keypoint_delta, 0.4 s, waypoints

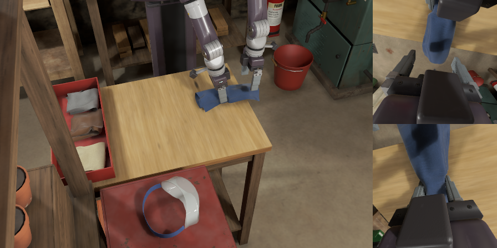R 109 1056 1123, 18 98 0, 24 -5 -97, 49. L 220 1002 1150, -5 100 -7, -24 6 97, 94. Base. Camera 1874, -2 74 68, 100 3 0

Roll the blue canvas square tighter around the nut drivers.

R501500500502500496500501505 L501500500 B500512500
